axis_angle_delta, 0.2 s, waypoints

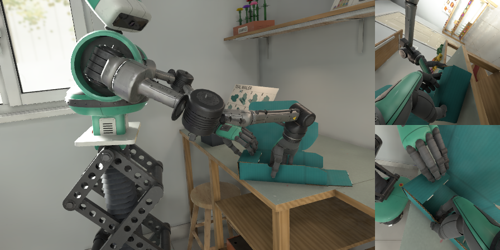R 515 -177 29, -36 -26 -90, 14 93 -33, 0, tips 19 39 124, 20 53 126, 5 52 123, -12 45 119, -27 48 109. L 457 -52 68, 55 -5 -83, -45 82 -35, 46, tips 16 -20 124, 20 -82 125, 4 -81 125, -12 -82 122, -27 -84 109. Base. Camera 180 -1002 422, 7 97 -23, 99 -9 -9

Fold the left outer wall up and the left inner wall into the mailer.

right position: -0.3 0.2 -1.0; rotation: -0.86 0.51 0.06 1.5; thumb: 0.2 3.9 -2.2; index: -0.2 -2.4 -1.2; middle: 0.0 -0.8 -0.4; ring: 0.0 0.0 0.0; little: 0.0 0.0 0.0
left position: -0.4 -1.5 -0.3; rotation: -0.60 0.63 0.49 15.7; gripper: 1.6; thumb: 0.0 -1.5 -0.3; index: 0.1 1.5 -0.2; middle: 0.0 1.2 -0.1; ring: 0.0 1.2 0.0; little: 0.0 1.2 0.0
base: 0.0 0.0 0.0
